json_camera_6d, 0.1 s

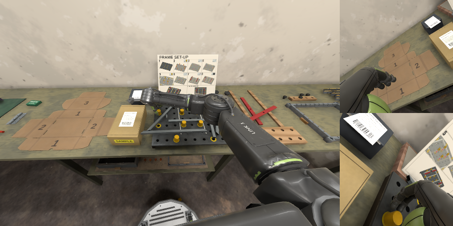R -77 -13 724, 15 69 71, 5 -72 69, 31, tips 15 24 124, 24 69 125, 6 71 126, -10 40 64, -22 40 56. L -472 65 234, 0 71 71, 18 70 -70, 96, tips 15 12 123, 21 -106 124, 4 -106 125, -13 -107 122, -28 -104 102. Base. Head -10 45. Camera 1390, 0 -71 -71
{"right": {"position": [-0.077, -0.013, 0.724], "rotation": [-0.988, 0.066, 0.141, 0.051, -0.720, 0.692], "gripper": 0.031, "thumb": [0.015, 0.024, 0.124], "index": [0.024, 0.069, 0.125], "middle": [0.006, 0.071, 0.126], "ring": [-0.010, 0.040, 0.064], "little": [-0.022, 0.040, 0.056]}, "left": {"position": [-0.472, 0.065, 0.234], "rotation": [0.984, -0.123, 0.126, 0.176, 0.696, -0.696], "gripper": 0.096, "thumb": [0.015, 0.012, 0.123], "index": [0.021, -0.106, 0.124], "middle": [0.004, -0.106, 0.125], "ring": [-0.013, -0.107, 0.122], "little": [-0.028, -0.104, 0.102]}, "base": [0.000, 0.000, 0.000], "head": [-0.176, 0.784]}

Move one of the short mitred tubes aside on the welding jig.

{"right": {"position": [-0.078, -0.027, 0.709], "rotation": [-0.989, 0.078, 0.129, 0.034, -0.721, 0.692], "gripper": 0.032, "thumb": [0.015, 0.023, 0.124], "index": [0.024, 0.070, 0.125], "middle": [0.006, 0.070, 0.125], "ring": [-0.010, 0.040, 0.065], "little": [-0.022, 0.040, 0.058]}, "left": {"position": [-0.472, 0.065, 0.234], "rotation": [0.984, -0.123, 0.126, 0.176, 0.695, -0.697], "gripper": 0.096, "thumb": [0.015, 0.012, 0.123], "index": [0.021, -0.106, 0.124], "middle": [0.004, -0.106, 0.125], "ring": [-0.013, -0.107, 0.122], "little": [-0.028, -0.104, 0.102]}, "base": [0.000, 0.000, 0.000], "head": [-0.175, 0.784]}
